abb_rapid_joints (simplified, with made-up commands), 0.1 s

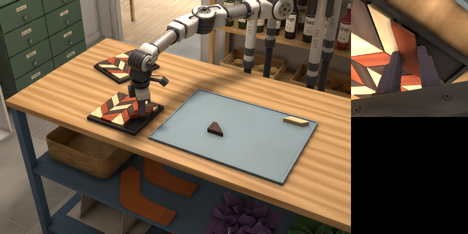R joints 37 93 -102 35 -85 91 -137, 882 -261 53, -11 -11 -99, 69 70 -16, 23. Torso joints 626. Base. Camera 2051 609 1009, -70 -43 -56, -51 86 -2
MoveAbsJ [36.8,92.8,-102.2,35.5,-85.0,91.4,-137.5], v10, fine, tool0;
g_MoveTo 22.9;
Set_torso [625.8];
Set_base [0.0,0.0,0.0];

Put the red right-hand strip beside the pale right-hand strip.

MoveAbsJ [37.1,92.4,-102.4,35.8,-85.1,90.9,-137.4], v40, fine, tool0;
g_MoveTo 12.9;
